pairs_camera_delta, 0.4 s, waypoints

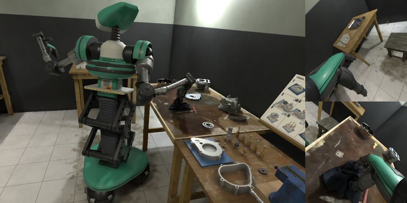R 199 -8 1391, -5 91 40, -15 -41 90, 50, tips 15 14 125, 21 80 125, 4 80 125, -13 80 121, -28 82 109. L -866 -376 1650, -6 92 39, -27 37 -89, 96, tips 15 12 123, 21 -106 124, 4 -106 125, -13 -107 122, -28 -104 102. Base. Camera 581, 6 -92 -39

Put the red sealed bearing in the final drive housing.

R: position x=+4 y=-74 z=-33 rotation rx=+0.0 ry=-0.1 rz=+0.1 grip=+1 thumb thumb_x=+0 thumb_y=+0 thumb_z=+0 index index_x=+0 index_y=+1 index_z=+0 middle middle_x=+1 middle_y=+0 middle_z=+0 ring ring_x=+0 ring_y=+0 ring_z=+0 little little_x=+0 little_y=+0 little_z=+0 | L: position x=+0 y=+0 z=+0 | base forward=+0 left=+0 turn_left=+0.0
